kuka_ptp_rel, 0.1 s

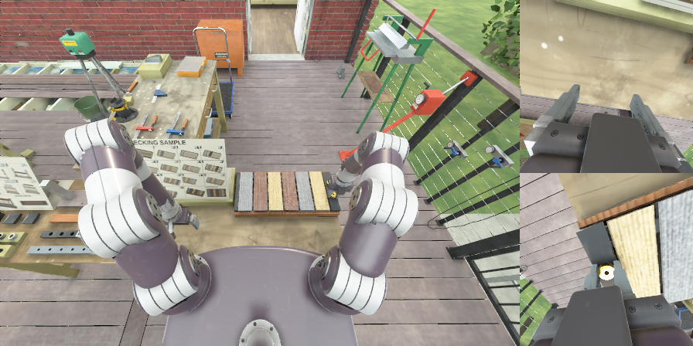R joints 23 48 33 74 0 24 165, 452 -356 77, 0 0 -100, 14 99 0, 27. L joints 30 30 36 118 -3 -4 -26, 284 314 115, 1 0 -100, 1 -100 0, 94. Torso joints 857. Base. Head 0 55. Camera 15 0 882, 57 0 -82, 0 -100 0

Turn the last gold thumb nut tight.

R: GRIP(41.9)
L: GRIP(94.0)
